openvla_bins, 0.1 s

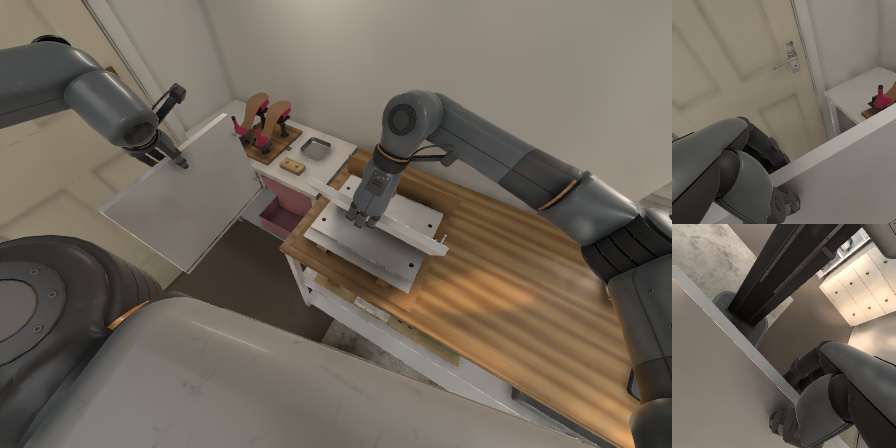R 83 -30 537, 2 20 98, -50 85 -16, 12, tips 17 38 122, 25 66 124, 6 67 124, -15 68 120. L -363 -144 542, 12 34 93, 88 40 -26, 12, tips 17 -33 123, 25 -61 125, 6 -60 126, -14 -61 120. Base. Head 18 57. Camera 1475, 0 -55 -84

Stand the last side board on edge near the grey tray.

131 120 126 118 122 132 0 128 128 128 128 127 129 128 128 128 128 128 128 128 128 128 128 128 128 0 128 128 128 128 128 128 128 128 128 128 128 128 128 128 128 128 128
